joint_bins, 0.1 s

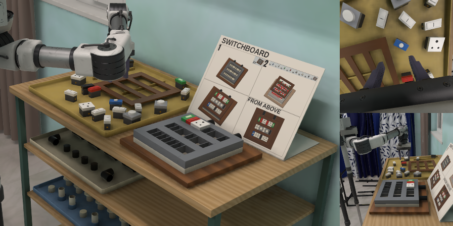R joints 67 91 -82 118 95 -96 -34, 665 -64 118, 0 0 -100, -100 10 0, 57. Torso joints 624. Base. Camera -545 -1455 818, 66 62 -41, 70 -71 5

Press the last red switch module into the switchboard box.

117 127 127 130 127 128 140 133 128 128 128 128
